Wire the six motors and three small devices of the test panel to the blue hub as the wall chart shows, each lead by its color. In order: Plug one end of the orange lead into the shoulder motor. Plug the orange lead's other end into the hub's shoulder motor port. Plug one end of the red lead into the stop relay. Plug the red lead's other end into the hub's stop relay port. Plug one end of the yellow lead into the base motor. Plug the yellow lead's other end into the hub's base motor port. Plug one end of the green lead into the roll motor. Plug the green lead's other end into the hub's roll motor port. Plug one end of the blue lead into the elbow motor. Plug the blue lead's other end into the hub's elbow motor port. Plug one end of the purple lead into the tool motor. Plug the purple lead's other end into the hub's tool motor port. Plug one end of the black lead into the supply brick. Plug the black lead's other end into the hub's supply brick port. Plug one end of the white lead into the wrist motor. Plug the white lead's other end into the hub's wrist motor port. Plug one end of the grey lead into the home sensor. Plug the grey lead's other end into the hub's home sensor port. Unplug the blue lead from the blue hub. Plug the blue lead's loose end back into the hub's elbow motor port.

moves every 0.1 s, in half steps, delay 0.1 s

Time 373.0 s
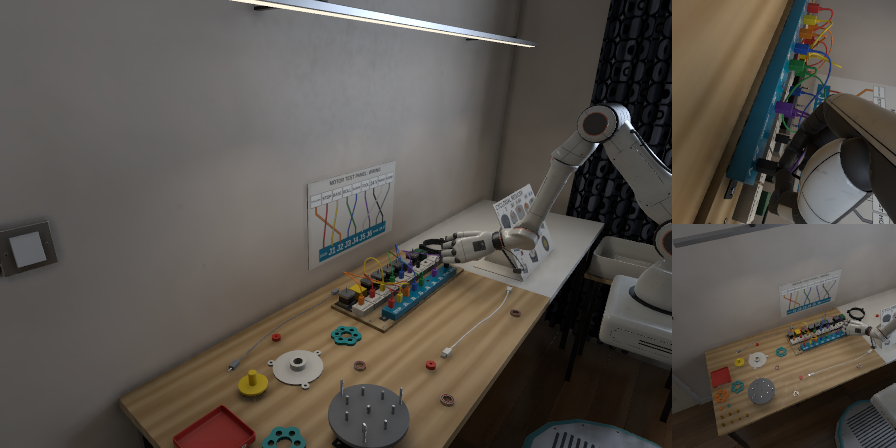C520 R601654597458550576411496454000t524555654i526577657m509562601r486558590l470556581e680524534

R515484479t500489501i498513500l500500503
R522472463m500500502r500500502
R533458440494502500500i500502500
R540446427487508502500
R539442426473516505500
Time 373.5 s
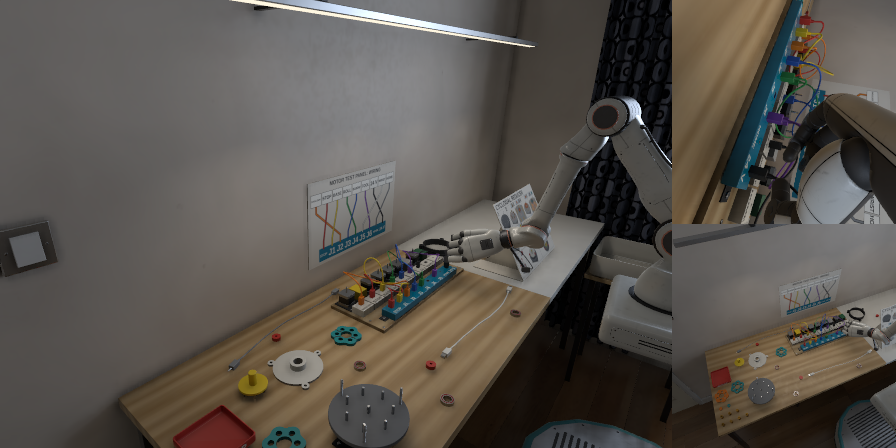C520 R606649589459552575411495455013t524543655i524591657m509562605r486557593l470556584e684518528

R529448430458522506500
R507462429451524505500
R486478422451522505500
R473490418451522505500
R469496417449520504500m500500501
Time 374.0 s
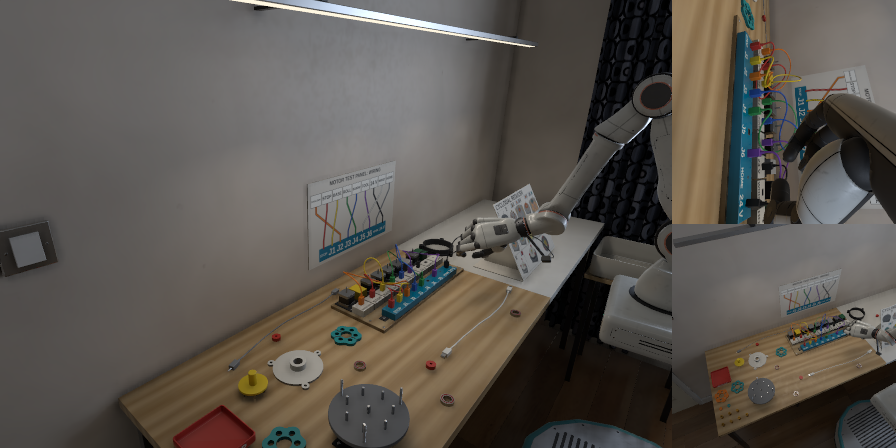C520 R611639568468575558405478477013t524543655i525591656m509562605r486557593l470556584e695504507

R466498417449520504500
R465498416451522505500
R465498413449522504500
R466498414451520502500
R468500418452520501500
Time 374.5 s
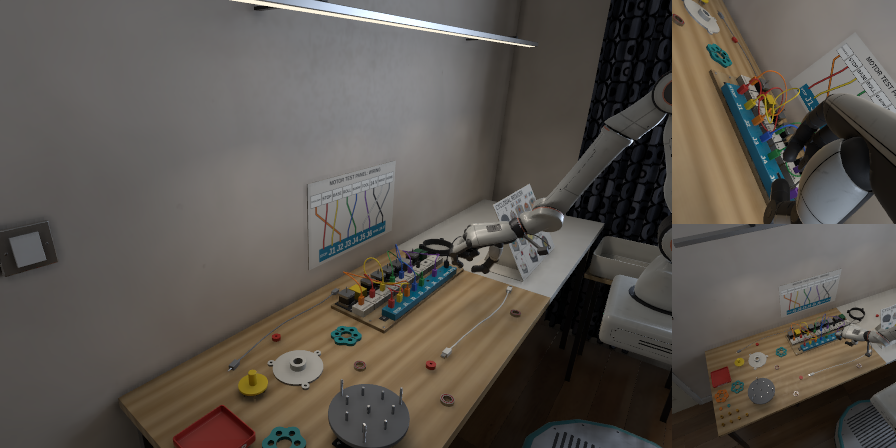C520 R602640543474594524405472510013t524543655i525591656m509562606r486557593l470556584e696502497

R468502418452522501500
R469508423453522499500
R472514425455520498500
R472520425453522496500
R471524424453522496500
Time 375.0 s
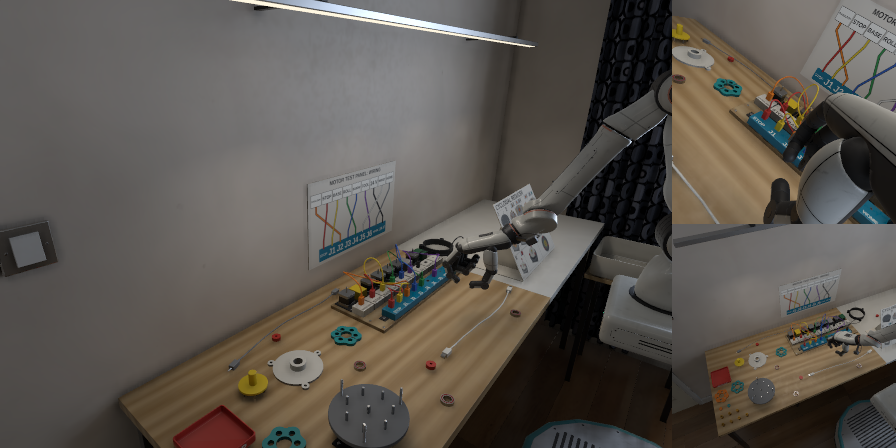C520 R593642519477596486409484539013t524543655i525591656m509562606r486557593l470556584e693502494

R469524423455524495500
R471526424457524495500
R471534421459524494500
R472544423462524493500
R478552442476516496500
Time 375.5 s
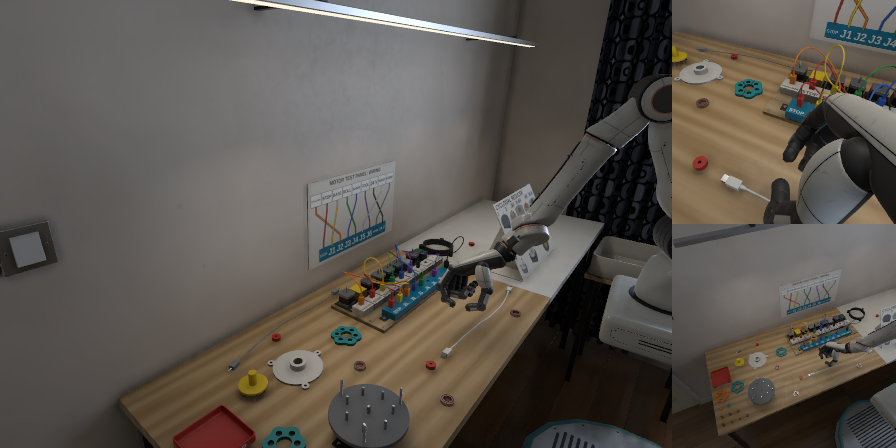C520 R585650496475585454421510560013t524543655i525591656m509562606r486557593l470556584e681506494

R487556468
R494546486
R497530492
R500512497
hold
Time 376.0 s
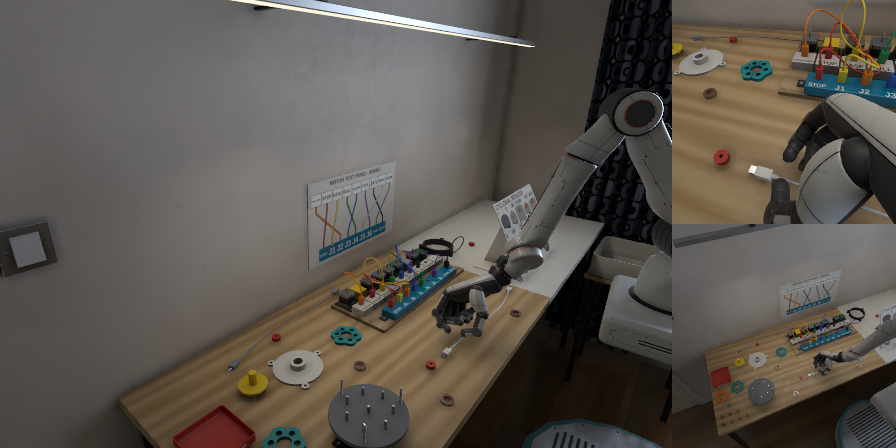C520 R580662486474580446425518564013t524543655i525591656m509562606r486557593l470556584e667514494

hold
hold
hold
hold
R493502490
R480506480
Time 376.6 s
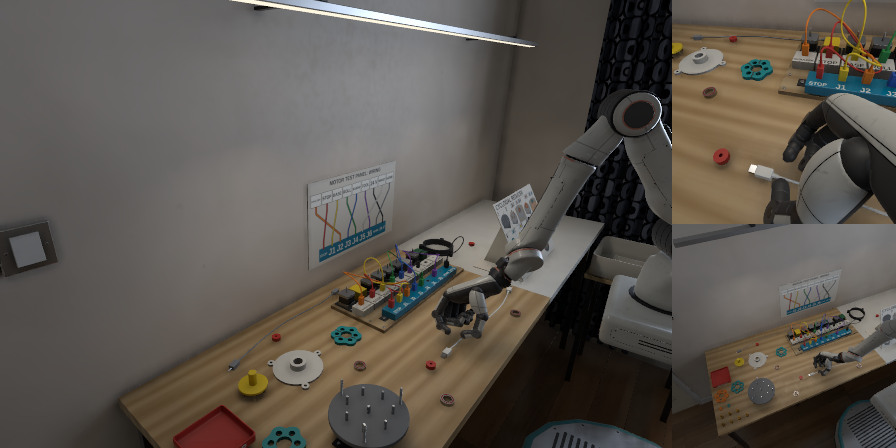C520 R580663486473580447425518564013t524543655i525591656m509562606r486557593l470556584e667514494

R474514478500502500500
R479520482501502501500
R489526489
R496526496
R501520499
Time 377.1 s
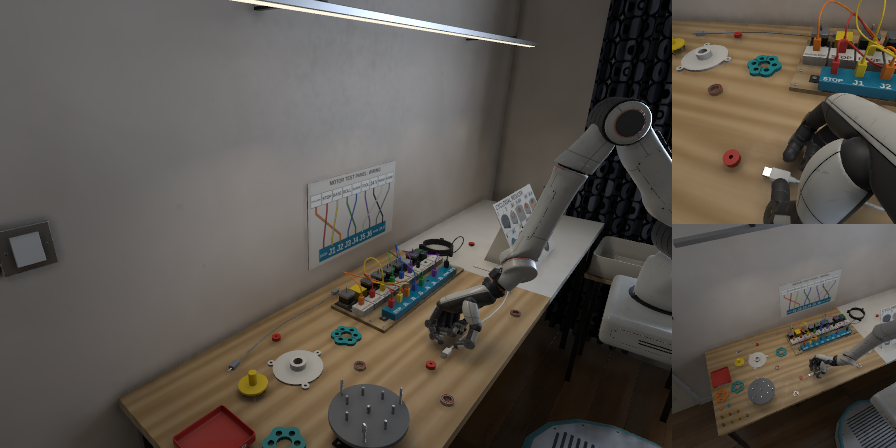C520 R575668481473581447426517564013t524543655i525591656m509562606r486557593l470556584e661518491

R503514500
hold
hold
hold
hold
hold
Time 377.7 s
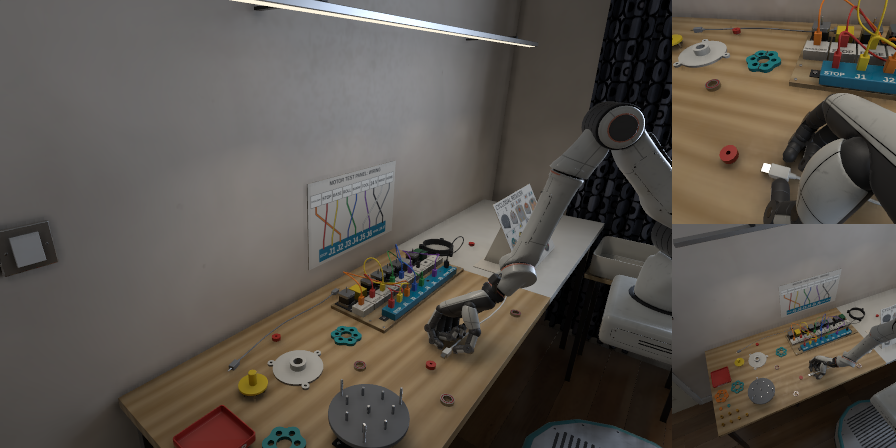C520 R574671481473580447426517565013t524543655i525591656m509562606r486557593l470556584e658521491

hold
R503498503
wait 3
Rt500505500i500495500
hold
Ri500495500
Rt500502500i500495500
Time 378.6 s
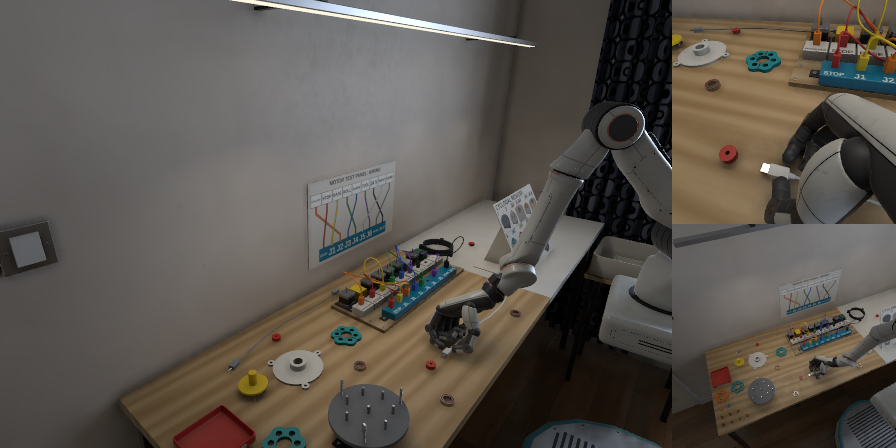C520 R575671481473581447426517565009t524545655i525588657m509562606r486557593l470556584e658521492

Rt500502500i501495500
Rt500503500i501495500
Rt500503500i501495500
Rt500500499i500498500
Rt500503498i500496498m500500499r500500499l501500499
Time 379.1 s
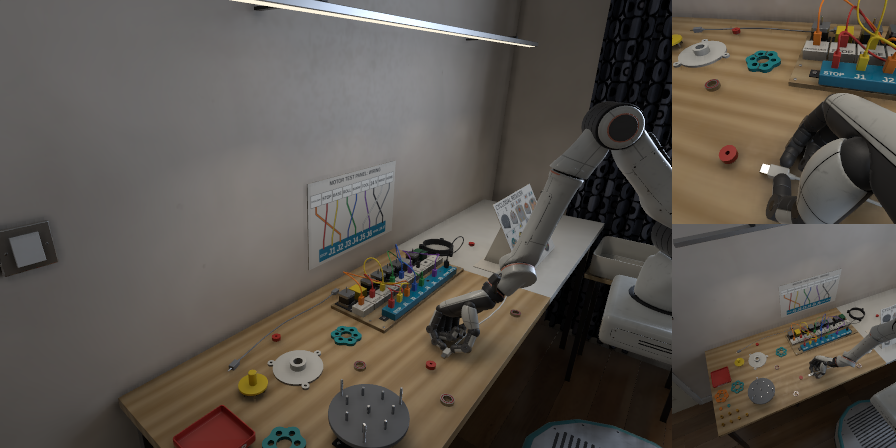C520 R575671481473580447426517565001t524549655i526581657m509562606r486557593l470556584e658521492

Rt501508496i501493495m500499495r500500496l501500496
Rt501512495i502489494
Rt501508497i501493496m500500495r500500496l501501496
R503494500t501505498i501495497m500500495r500500496l501501496
R503484500r499500496
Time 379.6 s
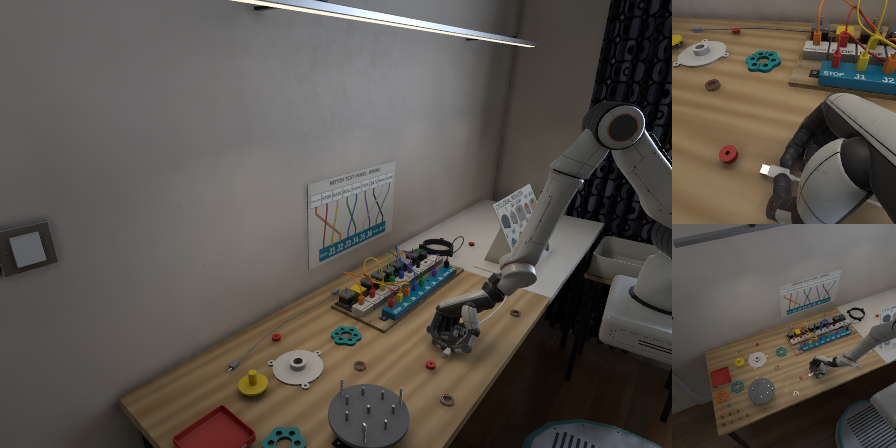C520 R575671481473581447426517565001t524549655i526581657m509561600r486557589l470556580e658521492

R503474500m500500496r499501496l500501497
R501466501m500500496r500501496l500501497
R501472501
Rt500506497i501494497m500500496r500501497l500501497
R503496500i501495497m500501496r499501497
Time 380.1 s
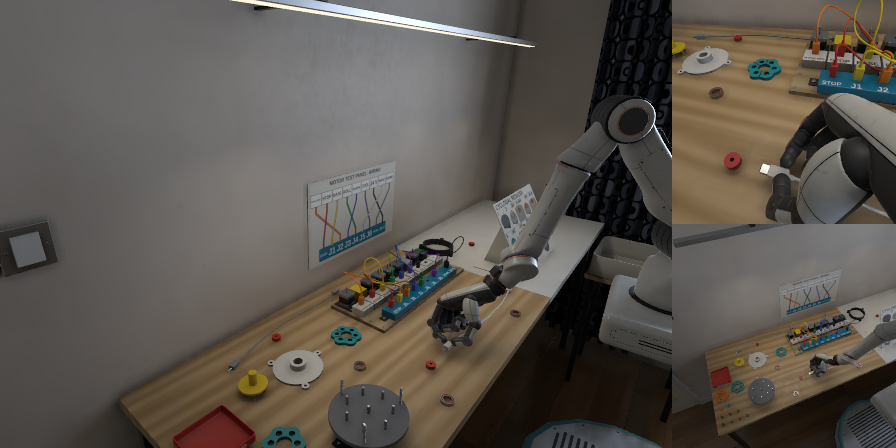C520 R575665481472580448426517565001t525549655i526581657m509562593r486558583l470558575e662517491

Rr499502498l500501498
Rm500502498l500501499
Rr500502499
R503494500500498500500
R504484501499494501500
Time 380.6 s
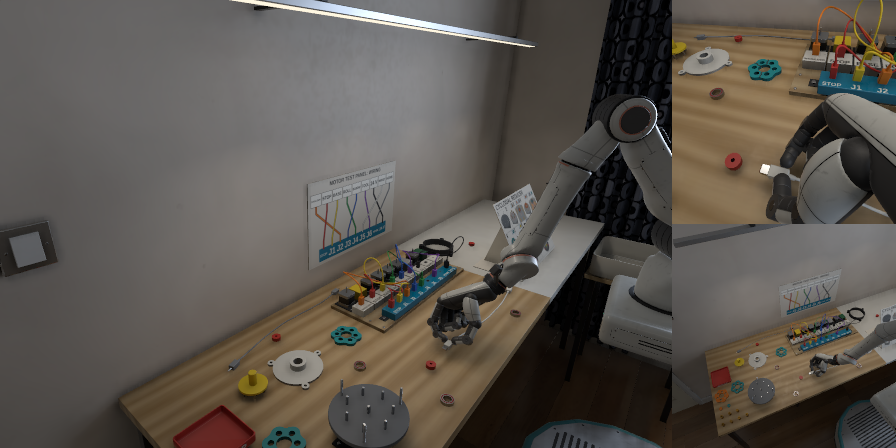C520 R575665481473580447426517565002t524549655i526581657m509564589r486560580l469560572e663517491

R504470504499490501500
R507458507500486503500
R509450506500482503500i501494497
R510448507500480503500
R510446507500478503500t501507497i502493496
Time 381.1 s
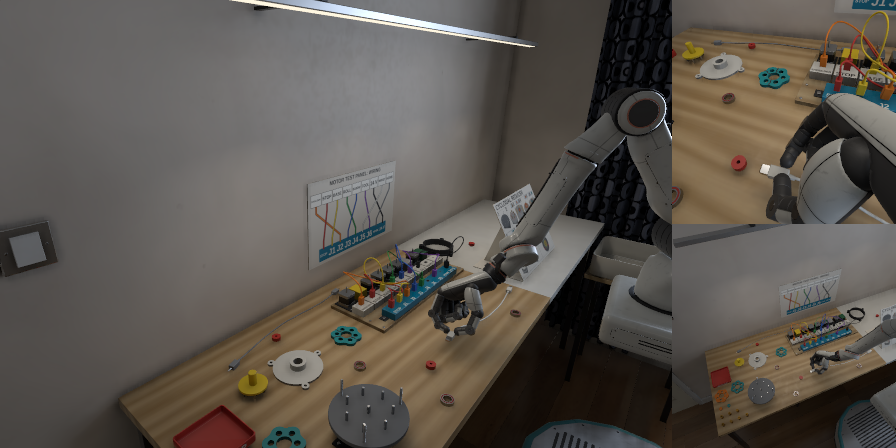C520 R576656482477580445419516557002t524549655i526581657m509564589r486561580l469560572e669512493

R510444507500478503500t501509496i502491495
R509442508500478503500t501510495i502490494
R510438510500476503500t501511495i502489494
R513430510500472503500t501513494i502488493
R514418508499466504500
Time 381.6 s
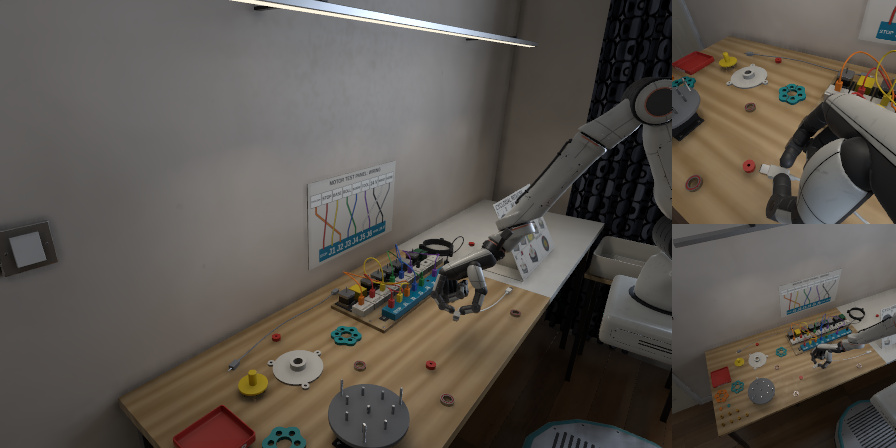C520 R579641484486580442409512539002t524549655i526581656m509564589r486561580l469560572e680507494

R519402515500460506500t501514494i502487493
R529392522500456506500
R537382525500452506500
R543380528501448504500
R544384529501448504500
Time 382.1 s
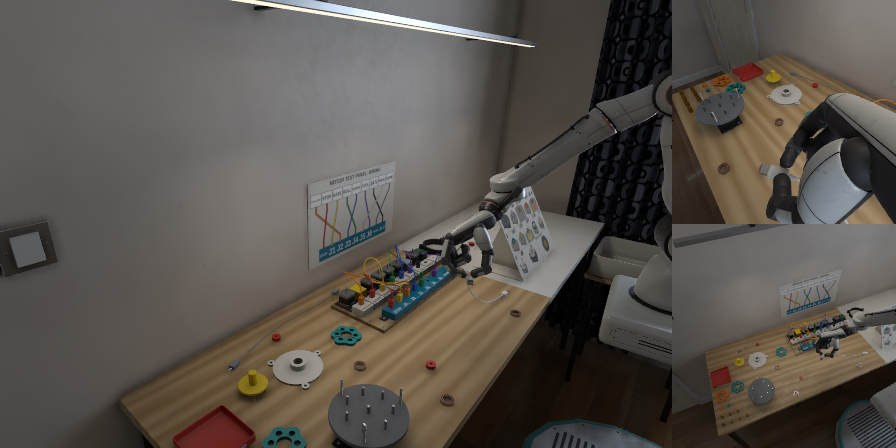C520 R584618487500581441401507509002t524550655i526581656m509564589r486561580l469560572e693502494

R541388529499450504500
R540388528499452504500
R540390525499452504500
R539406538499456501500
R532442562497464497500
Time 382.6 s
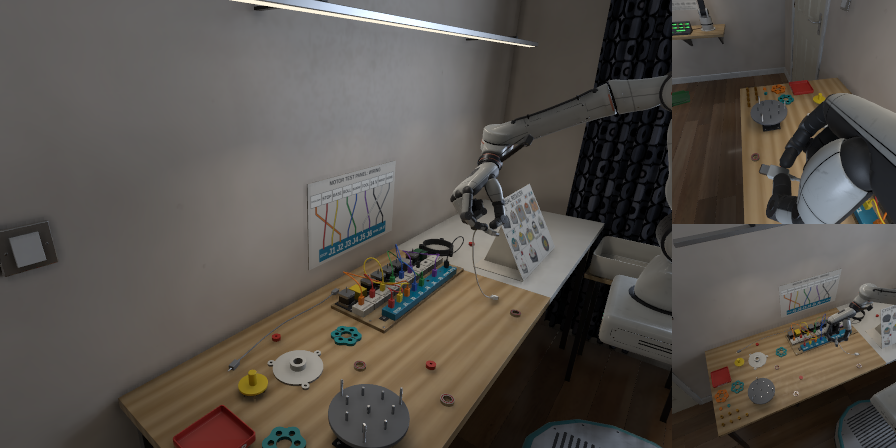C520 R598585496521584450408501462002t524550655i526581656m509564589r486561580l469560572e697501495

R523484589496476496500
R513524604
R510550613
R507558613496498499500
R507558616499498501500
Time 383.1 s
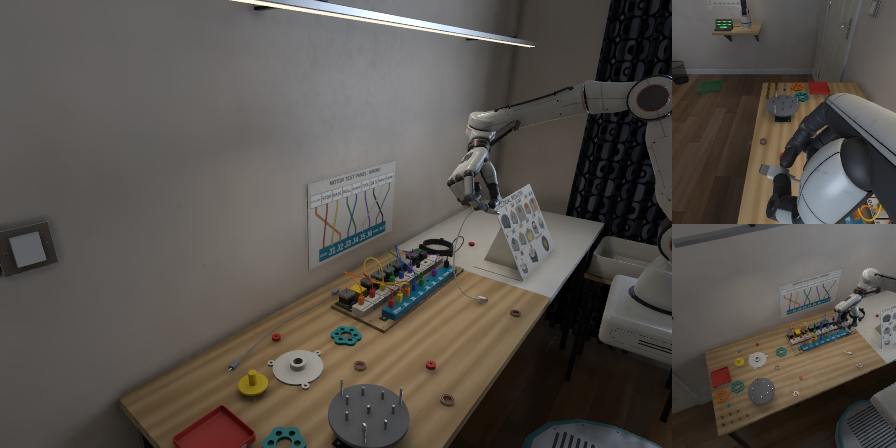C520 R604583520530583454416501447002t524550655i526581656m509564589r486561580l469560572e687507507

R506558614504496504500
R506546592507496504500
R505524547
hold
hold
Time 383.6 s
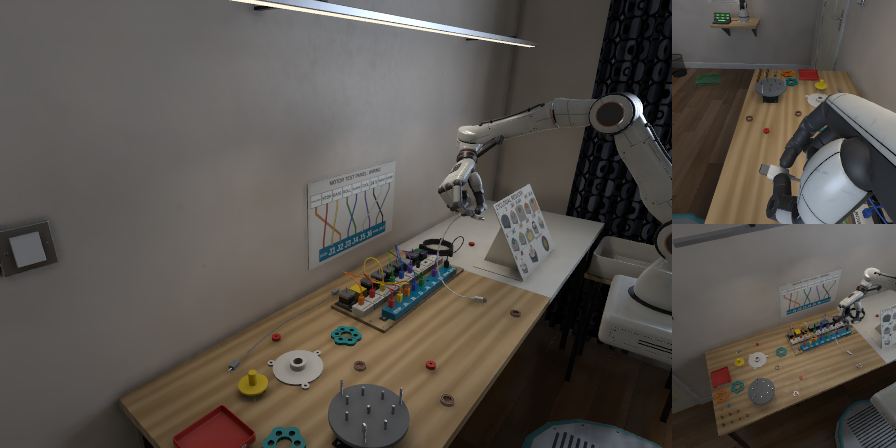C520 R605596545530584455416500445002t524550655i526581656m509564589r486561580l469560572e679517523

R500500497501500501500t501511495i501490496r499501499
Rt501507497i501494498
Ri501494497
hold
Rt501506497
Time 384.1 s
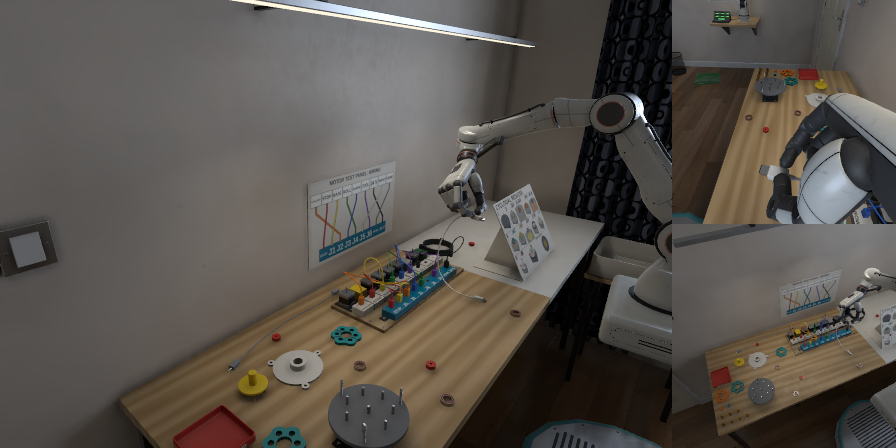C520 R605596544529585456416500445002t524550655i526581657m509564589r485561579l469560572e679517523

R500498497
hold
R501498499
hold
hold
R499516524517500514500
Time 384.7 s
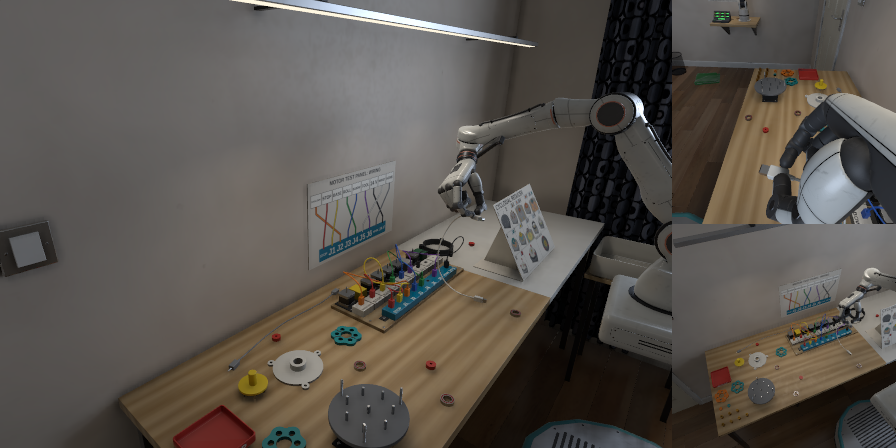C520 R604596544529585456417500445002t524550655i526581657m509564589r485561579l469560572e679517522

R496534547536498526500
R498538554543498530500t501508496i501493496
R496536550546498530500t501509496i501491496
R498534545546498530500t502511495i502490495
R496534544546498530500t501512494i502489494
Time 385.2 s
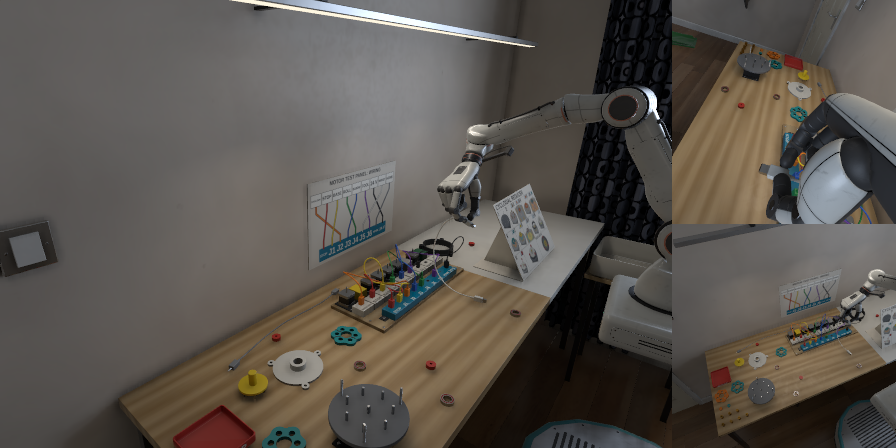C520 R602605556511598481417499444002t524550655i526581657m509564589r485561579l469560572e685512518

R498534542543498530500t502513494i503488493
R498532540541498529500t502514493i503487492
R501530537539498526500
R500528534537498525500
R499526533534498522500
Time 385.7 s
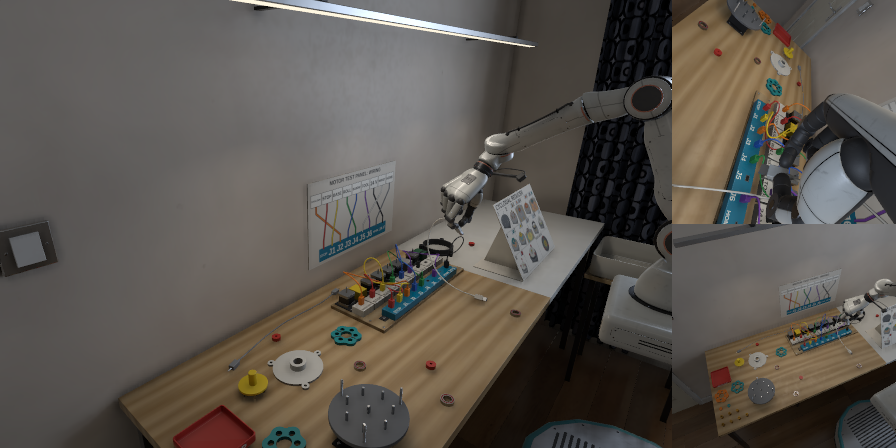C520 R599614569485597517419498442001t525550655i527581657m509564589r485561579l469560572e693506511

R499524527530500521500
R500524525527500518500
R500522525526498517500
R499520524526498517500
R499520521523500517500t501512494i501489494
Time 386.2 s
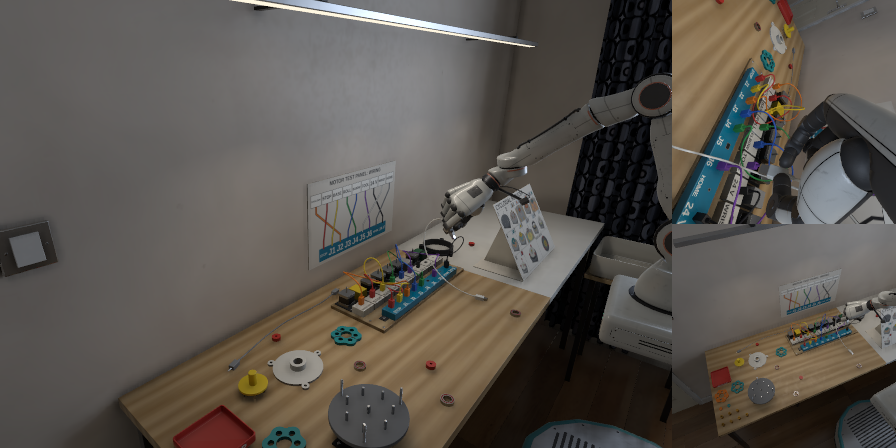C520 R597620579468585541420499441001t525550655i527581657m509564589r485561579l469560572e695505509

R500520520521500515500t502513493i502488493
R502520521521500515500t502514493i502487493
R500520520521498515500
R498522523521498515500
R492528531523498517500
